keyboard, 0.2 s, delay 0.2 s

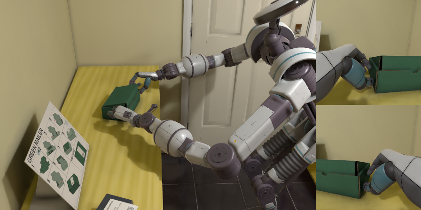R -153 1053 1875, -56 66 -50, -83 -49 27, 15, tips 21 33 153, 23 83 155, 9 54 93. L -215 1056 1606, -33 64 69, 87 48 -4, 29, tips 19 -34 153, 30 -83 154, 6 -83 155. Base. Camera 1902, -1 52 85, 100 1 0

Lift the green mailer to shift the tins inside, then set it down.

R> a4 r7 l3 L> a3 r7 k1 l4 z2 thumb 1 0 -1 index -1 0 0
